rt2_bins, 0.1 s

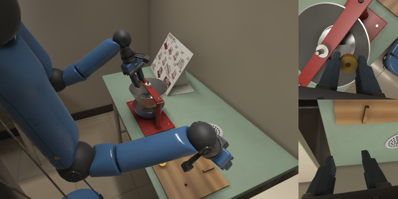R 538 -406 170, 57 -1 -82, 3 100 0, 46. L 532 75 239, 26 -9 -96, -94 -26 -23, 29. Base. Camera 108 -618 721, 46 67 -58, 82 -58 -2

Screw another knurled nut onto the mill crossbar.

0 128 128 128 128 128 128 131 141 146 130 128 138 148 255 128 128 128
